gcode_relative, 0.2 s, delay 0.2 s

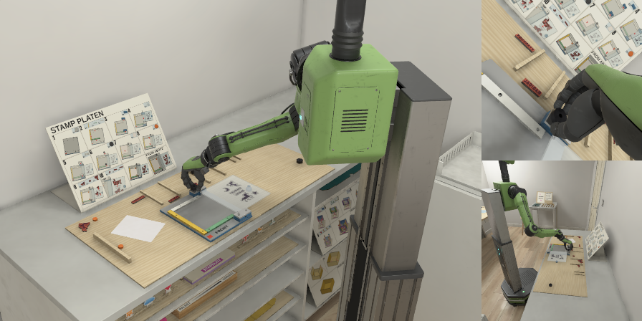R 366 -505 53, -3 -15 -99, 75 -65 8, 20, tips 15 30 124, 24 64 125, 6 64 125, -10 40 65. Base. Camera 425 1130 1067, -12 -87 -49, -99 12 2

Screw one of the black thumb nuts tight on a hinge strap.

G91 G1 X0.0 Y-0.8 Z0.5 A3.6 B-1.5 C-21.1 S3.6
M100 (thumb) 0.0 -4.6 1.6
M100 (index) 0.3 1.3 0.1
M100 (middle) 0.2 2.1 0.8
M100 (ring) 0.0 -0.1 -2.0
